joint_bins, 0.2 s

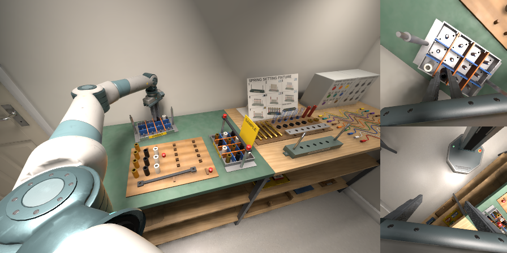R joints 124 56 -95 124 -62 98 -111, 444 -274 329, 0 0 -100, 0 100 0, 128. L joints 82 67 -88 60 -90 84 -88, 599 695 59, 0 0 -100, -99 -17 0, 23. Torso joints 727. Base. Head 37 39. Camera 123 53 604, 62 47 -63, 60 -80 0

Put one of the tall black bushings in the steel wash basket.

128 128 128 128 128 128 128 255 128 128 128 128 128 128 128 76 128 128 128 128 128 128
